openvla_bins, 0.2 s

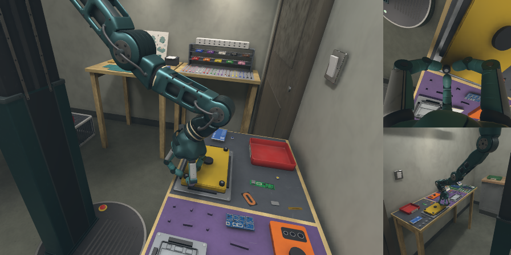R -14 150 629, -6 88 47, 96 18 -21, 25, tips 0 -20 136, 18 10 136, -18 10 136. Base. Camera 1305, 6 -88 -48

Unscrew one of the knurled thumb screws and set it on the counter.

127 128 128 123 200 167 42 128 128 128 128 128 128 128 128 128 128 128 128
